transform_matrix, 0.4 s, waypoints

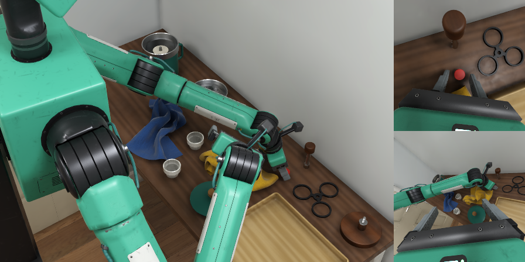R 452 -147 354, 40 75 -54, 64 -64 -43, 110. L 697 -54 29, 36 -13 -93, -35 -94 -1, 50. Base. Camera -89 -986 1386, 33 63 -71, 88 -47 -1
right matrix: 0.663 0.636 0.395 0.452 0.171 -0.643 0.747 -0.147 0.729 -0.427 -0.535 0.354; gripper: 0.110
left matrix: 0.865 -0.352 0.357 0.697 -0.329 -0.936 -0.127 -0.054 0.378 -0.008 -0.926 0.029; gripper: 0.050
base: 0.000 0.000 0.000

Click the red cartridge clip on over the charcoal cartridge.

right matrix: 0.662 0.637 0.395 0.451 0.172 -0.643 0.746 -0.146 0.729 -0.426 -0.535 0.354
left matrix: 0.865 -0.352 0.358 0.700 -0.328 -0.936 -0.128 -0.054 0.380 -0.007 -0.925 0.019
